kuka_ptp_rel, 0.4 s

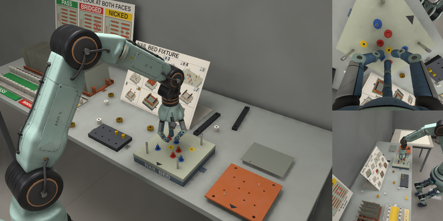R joints 28 18 102 5 52 -116, 405 -222 98, -2 -1 -100, 7 100 -1, 20, tips 0 -18 146, 16 9 147, -15 9 146. Torso joints 179. Base. Camera -463 -574 853, 76 32 -56, 37 -93 -4

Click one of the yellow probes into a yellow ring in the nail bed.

PTP_REL {A1 -10.45, A2 -3.23, A3 5.33, A4 -1.91, A5 -3.17, A6 10.93}
GRIP(20.0)
